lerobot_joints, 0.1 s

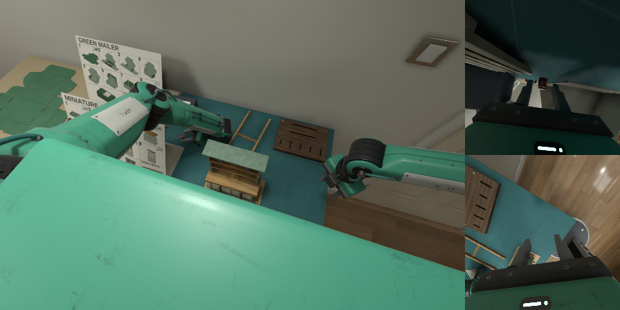R joints 78 47 -114 121 -117 67 -48, 425 -197 210, 1 0 -100, -77 -64 -1, 50. L joints 57 17 -123 48 58 -90 -23, 553 396 23, -15 85 -51, -99 -17 0, 40. Torso joints 843. Base. Camera 117 20 853, 44 15 -89, 32 -95 0
{"right_j1.pos": 78.0, "right_j2.pos": 46.6, "right_j3.pos": -114.5, "right_j4.pos": 120.7, "right_j5.pos": -116.6, "right_j6.pos": 66.6, "right_j7.pos": -48.4, "right_grip.pos": 45, "left_j1.pos": 57.4, "left_j2.pos": 16.9, "left_j3.pos": -123.4, "left_j4.pos": 47.6, "left_j5.pos": 57.8, "left_j6.pos": -89.8, "left_j7.pos": -23.4, "left_grip.pos": 36, "t1.pos": 843.3, "forward.pos": 0.0, "left.pos": 0.0, "turn_left.pos": 0.0}

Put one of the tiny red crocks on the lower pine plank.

{"right_j1.pos": 78.0, "right_j2.pos": 46.6, "right_j3.pos": -114.5, "right_j4.pos": 120.7, "right_j5.pos": -116.6, "right_j6.pos": 66.6, "right_j7.pos": -48.4, "right_grip.pos": 45, "left_j1.pos": 56.9, "left_j2.pos": 17.5, "left_j3.pos": -123.4, "left_j4.pos": 47.1, "left_j5.pos": 57.4, "left_j6.pos": -89.0, "left_j7.pos": -23.7, "left_grip.pos": 36, "t1.pos": 843.3, "forward.pos": 0.2, "left.pos": 0.1, "turn_left.pos": 0.0}
